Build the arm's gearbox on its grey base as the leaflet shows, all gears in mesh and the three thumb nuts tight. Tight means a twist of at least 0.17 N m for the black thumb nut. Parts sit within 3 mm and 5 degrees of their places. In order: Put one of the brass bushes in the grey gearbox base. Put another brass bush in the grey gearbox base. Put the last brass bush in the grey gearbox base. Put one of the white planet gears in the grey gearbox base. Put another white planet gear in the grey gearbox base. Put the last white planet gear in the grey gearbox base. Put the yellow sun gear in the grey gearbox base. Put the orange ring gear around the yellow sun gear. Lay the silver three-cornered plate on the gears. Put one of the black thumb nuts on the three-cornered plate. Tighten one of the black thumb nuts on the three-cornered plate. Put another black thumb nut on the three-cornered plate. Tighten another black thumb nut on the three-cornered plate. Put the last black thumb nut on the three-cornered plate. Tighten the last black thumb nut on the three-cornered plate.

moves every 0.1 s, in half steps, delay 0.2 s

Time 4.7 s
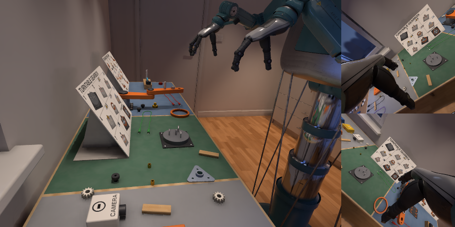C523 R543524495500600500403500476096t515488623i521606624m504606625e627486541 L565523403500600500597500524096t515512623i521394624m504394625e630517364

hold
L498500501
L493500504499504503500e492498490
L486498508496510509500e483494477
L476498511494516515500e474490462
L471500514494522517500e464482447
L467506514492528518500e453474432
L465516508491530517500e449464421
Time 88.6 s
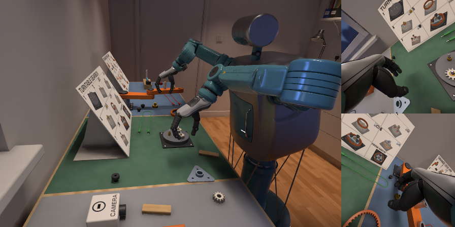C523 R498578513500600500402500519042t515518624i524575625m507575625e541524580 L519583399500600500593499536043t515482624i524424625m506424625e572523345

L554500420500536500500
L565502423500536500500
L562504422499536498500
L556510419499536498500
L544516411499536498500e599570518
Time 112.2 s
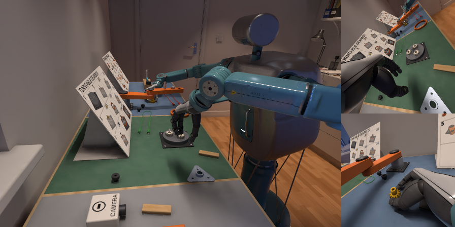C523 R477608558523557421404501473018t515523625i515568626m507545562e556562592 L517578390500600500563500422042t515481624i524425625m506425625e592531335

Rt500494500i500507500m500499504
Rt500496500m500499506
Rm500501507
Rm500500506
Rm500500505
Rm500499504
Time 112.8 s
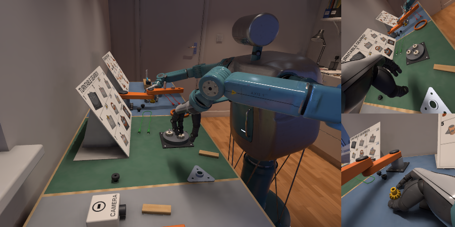C523 R477608558523557421404500473026t515518625i515576626m507544568e556562592 L517578390500600500563500422042t515481624i524425625m506425625e592531335

hold
hold
R500472500
R500444500
R500428500
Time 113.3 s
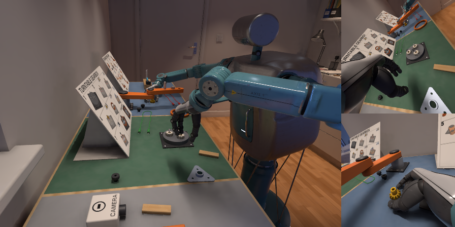C523 R477607557523557421404501473027t515518624i515576626m507543574e556562592 L517578390501600500563500422042t515481624i524425625m506425625e592531335

R499432498503500501500
R499440498514496504500
R501452497525492509500
R502466495540486514500
R501478493549484518500
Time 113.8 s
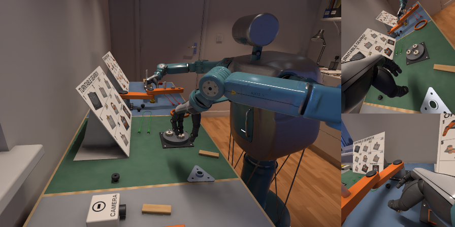C523 R477591557523563426404500471027t515518624i515576626m507543574e559555595 L517578390501600500563500422042t515481624i524425625m506425625e592531335

R501484493553484521500
R502486492551484522500
R502486492552484524500
R502488492550484525500
R504488491550482525500
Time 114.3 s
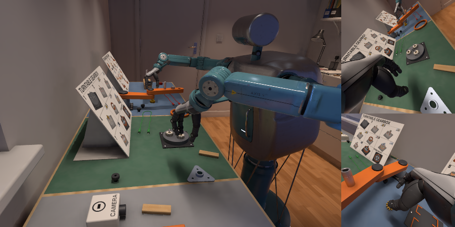C523 R477587557517592463409500458027t515518625i515576626m507543574e561550596 L517578390501600500563500422042t515481624i524425625m506425625e592531335

R505490493548484524500
R502494495530490517500
R501498497
hold
hold
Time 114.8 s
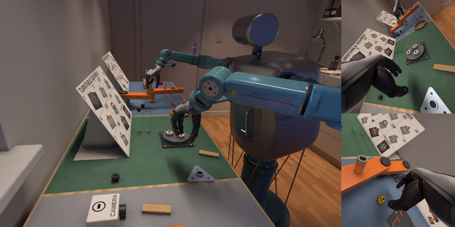C523 R477585557500600500415500447027t515518625i515576626m507543574e562548597 L517578390500600500563500422042t515481624i524425625m506425625e592531335

hold
Rt500499500i500501500m500500501
Rt500493501i502509501m499501512
Rt500482501i504516501m498510532
Rt501475499i507524499m499538546
Rt501478498i506521498m501559537
Rt500486498i505513498m502544518
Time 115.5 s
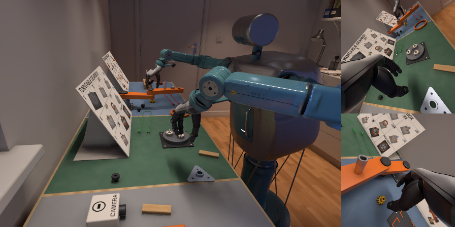C523 R477585557500600500415500447046t515506626i518589627m505547598e562548597 L517578390500600500563500422042t515481624i524425625m506425625e592531335

Rm501526502
Rt500498499m500512499
hold
hold
hold
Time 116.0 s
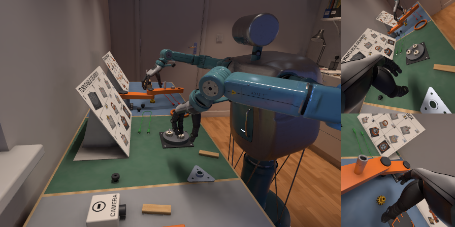C523 R477585557500600500415500447096t515488623i524606624m506602625e562548597 L517578390500600500563500422042t515481624i524425625m506425625e593531335

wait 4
R500506500t500509502i500494501m500496500
R500512500t500515502i500488501m500490500
R500514500502500499500t500517501i500486500m500487500
R500512500t500512500i500488500m500487500
R500512500t500511500i500488500m500487500
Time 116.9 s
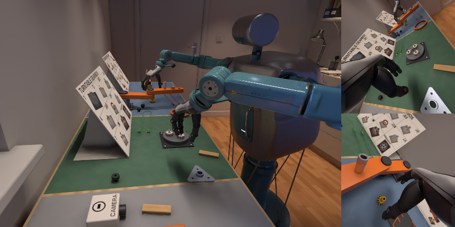C523 R477586557500600500415500447090t515495624i524599625m506602625e563548597 L517578390500600500563500422042t515481624i524425625m506425625e592531335

R500514500t500512500i500487500m500488500
R500514500t500514500i500488500m500488500
R500514500t500511500i500488500m500488500
R500512500t500509500i500490500m500488500
R500512500t500502500i500495500m500494500
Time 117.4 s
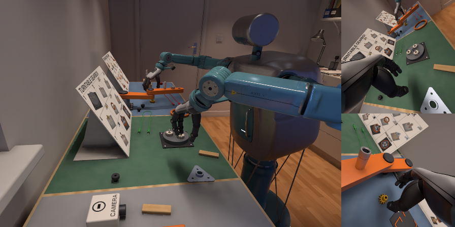C523 R477590557501600501415501447049t515516625i524578625m506582625e563548597 L517578390500600500563500422042t515481624i524425625m506425625e592531335

R500514500t500503500i500497500m500495500
R500514500t500501500m500499500
R500514500t500506499i500496500m500498500
R500512500t500501500i500499500m501500500
R502512499t500505499i500498499m500497499
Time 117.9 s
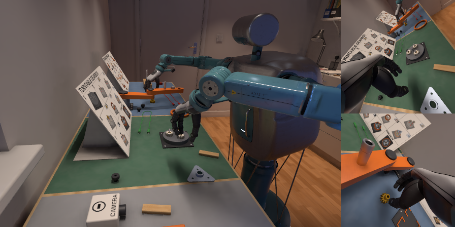C523 R477593557501600501415501447030t515524625i524569625m506570625e563549597 L517578390500600500563500422042t515481624i524425625m506425625e592531335

R500514500t500499500i500502500m500499500
R500514500
R500514500
R500512500
R500512500
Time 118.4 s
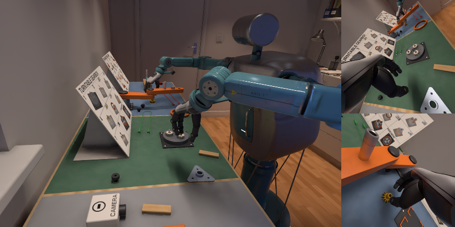C523 R477596557501600500415501447027t515527624i524568625m506569625e563549597 L517578390500600500563500422042t515481624i524425625m506425625e592531335

R500514500
R500518500
R500520500
R500520500
R500514500
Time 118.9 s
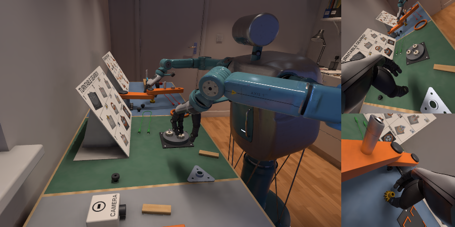C523 R477601557501600501415501447028t515526624i524569625m506569625e563550597 L517578390500600500563500422042t515481624i524425625m506425625e592531335

hold
hold
hold
Rt500504500i500495500m500496500
hold
Rt500504500i500495500m500496500
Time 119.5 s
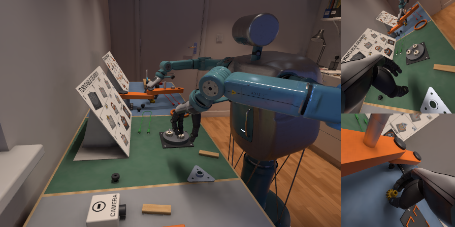C523 R477603557501600501415501447026t515526624i524568625m506568625e563550597 L517578390500600500563500422042t515481624i524425625m506425625e592531335

Rt500504500i500495500m500496500
Ri500495500m500496500
Rt500503500i500495500m500495500
Rt500503500i500495500m500495500
Rt500504500m500495500
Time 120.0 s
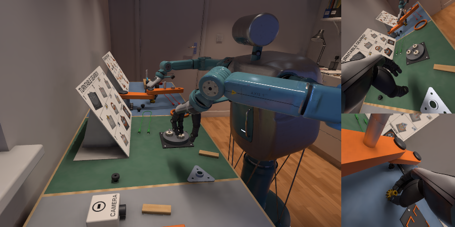C523 R477603557501600501415501447014t515532624i524560626m506562625e563550597 L517578390500600500563500422042t515481624i524425625m506425625e592531335

Rt500499500i500500499m500498500
Rt500503499i500498499m500499499
Rt500508497i499496498m500498498
Ri499496499
R500488500m500497499
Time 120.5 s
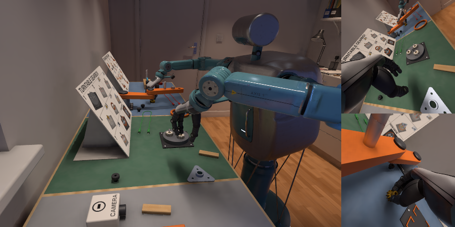C523 R477603557501600501415501447010t515533624i524557625m506558625e563550597 L517578390500600500563500422042t515481624i524425625m506425625e592531335

R500468500t501506499
R500444500t501503499m500497499
R500424500i500497499
R500410500500504500500t501504499m500498499
R499398498500506500500i500498500
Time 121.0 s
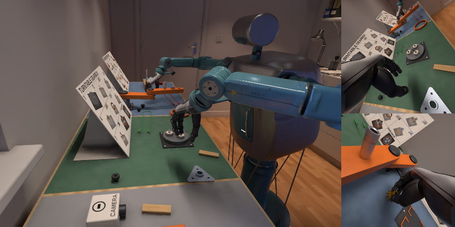C523 R477595557501600500415501447009t515534624i524556625m506558625e563549597 L517578390500600500563500422042t515481624i524425625m506425625e592531335

R499392494500508500500e481482495
R502390487500510500500e474482490
R510404465500512500500
R520432434499514498500t500505499i499497499
R526460410500512500500m500497499
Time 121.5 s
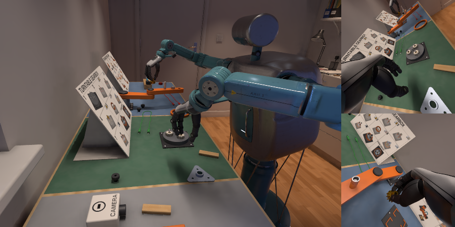C523 R478568555500600500412500453008t516534624i524557626m506558625e559546596 L517578390500600500563500422042t515481624i524425625m506425625e592532335

R528482398500510500500t501506499
R530496394500510500500t501507498
R531500391499510498500
R531502391499510498500i499496498e441496460
R531500391500510500500t501506498
